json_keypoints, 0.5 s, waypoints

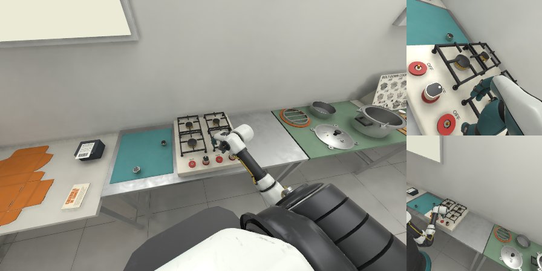R 430 -314 138, 1 0 -100, 98 22 1, 52, tips 15 13 124, 23 80 125, 6 80 126, -10 40 65, -21 39 59. Base. Head -26 49. Camera 60 -39 760, 59 -28 -75, -44 -90 0
{"arm": {"points": [428.6, -313.4, 258.3, 394.4, -321.6, 138.0, 464.7, -305.6, 138.5], "thumb": [15.2, 13.0, 124.3], "index": [23.4, 80.2, 125.2], "middle": [5.7, 80.0, 125.6], "ring": [-9.8, 40.1, 65.2], "little": [-21.1, 38.8, 59.3]}, "base": [0.0, 0.0, 0.000], "head": [-0.451, 0.851]}

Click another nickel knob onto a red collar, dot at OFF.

{"arm": {"points": [453.5, -281.3, 258.2, 422.8, -297.8, 137.9, 487.2, -265.5, 138.6], "thumb": [15.3, 13.1, 124.4], "ring": [-9.8, 40.1, 66.0], "little": [-20.7, 38.8, 59.3]}, "base": [-0.1, -0.1, 0.000]}
